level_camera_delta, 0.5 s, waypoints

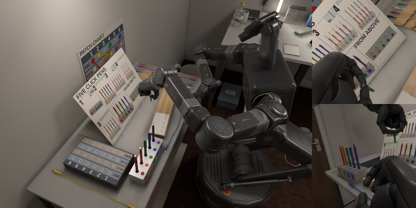R 177 840 787, -15 45 -88, -88 -47 -8, 4, tips 17 33 106, 18 61 108, 6 43 74, -10 40 66, -21 39 60. L -26 751 811, 1 100 1, 75 0 -66, 0, tips 17 -36 106, 19 -54 108, 7 -44 64, -10 -42 58, -22 -41 52. Base. Camera 1695, 0 70 71, 100 0 0

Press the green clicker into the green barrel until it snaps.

R500500499500500500500t500500500i500500500m500501500r500499500l500500500 L482471324500538500501t501496498i500503498m500500500r500500500l500500500 B500500500
